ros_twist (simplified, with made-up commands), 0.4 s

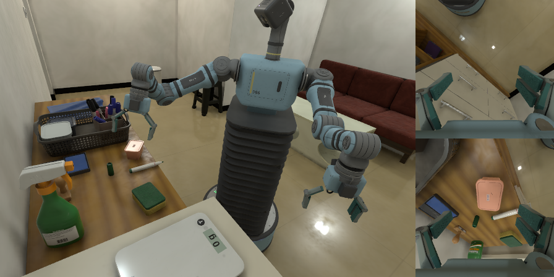R 435 -468 922, 34 -8 -94, -20 97 -15, 120. L 552 212 865, 0 0 -100, 0 100 0, 120. Camera 1075 -71 1349, -85 -15 -51, -22 97 8

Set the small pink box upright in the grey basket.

right_twist: {linear: {x: 0.001, y: 0.003, z: -0.029}, angular: {x: 0.00, y: 0.00, z: 0.02}}
right_gripper: {position: 0.080}
left_twist: {linear: {x: 0.000, y: 0.000, z: 0.000}, angular: {x: 0.00, y: 0.00, z: 0.00}}
left_gripper: {position: 0.120}
